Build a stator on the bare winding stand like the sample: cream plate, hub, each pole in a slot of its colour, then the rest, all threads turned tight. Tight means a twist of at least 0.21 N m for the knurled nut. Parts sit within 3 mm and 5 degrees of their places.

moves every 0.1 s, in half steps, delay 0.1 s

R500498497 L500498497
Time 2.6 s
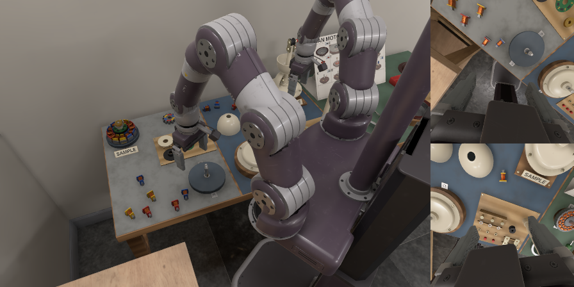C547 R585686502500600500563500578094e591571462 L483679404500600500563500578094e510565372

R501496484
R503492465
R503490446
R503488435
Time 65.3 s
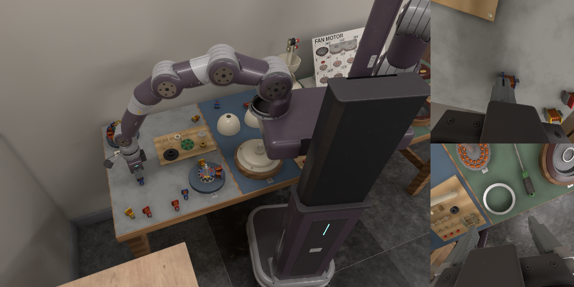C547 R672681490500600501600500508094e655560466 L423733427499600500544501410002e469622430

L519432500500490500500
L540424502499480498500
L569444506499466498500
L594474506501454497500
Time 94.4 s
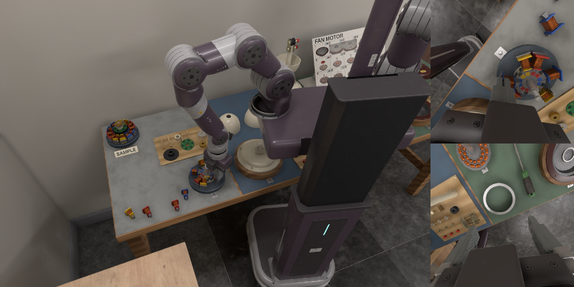C547 R672681490500600501600500508094e655560466 L502725417499600500423499564002e485600410

hold
hold
hold
L500508500
L500516500
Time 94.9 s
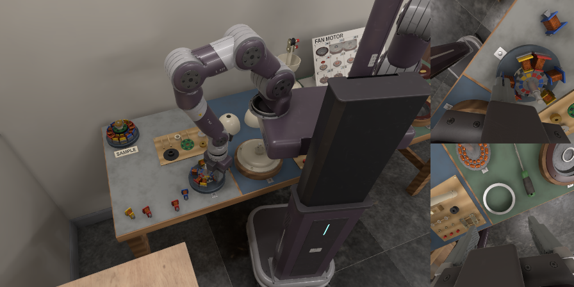C547 R672681490500600501600500508094e655560466 L502726418499600500423499564002e485602410

L500512500
L502504499500500500513
hold
hold
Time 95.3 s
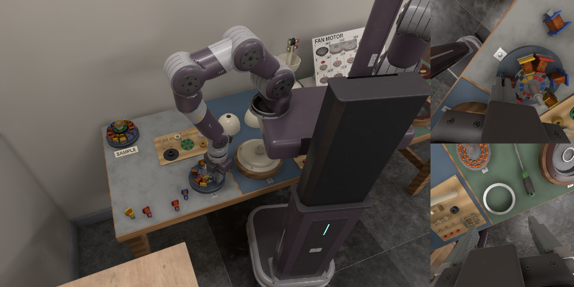C547 R672681490500600501600500508094e655560466 L502728417499600500423499564015e484604409

hold
L498498501
L500478500
L502456506
L509452535
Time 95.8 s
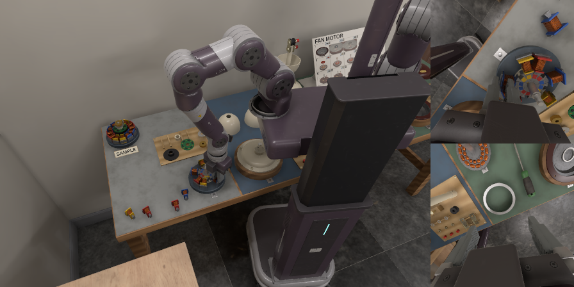C547 R672681490500600501600500508094e655560466 L502725417499600500423499564015e485602410

L513462569500502500500
L517478595500504500500
L519492607500506500500
L522500610
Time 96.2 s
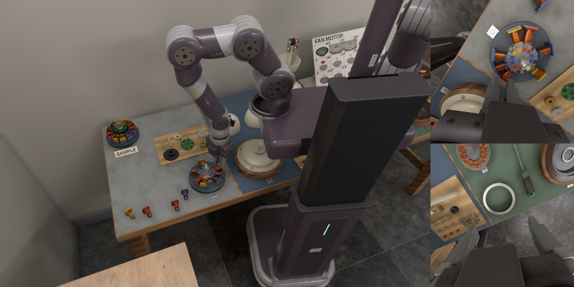C547 R672681490500600501600500508094e655560466 L504719432499600499425500566015e483595427

L528500611502504499500
L538498610502506499500
L551498610502506499500
L564498606502506499500
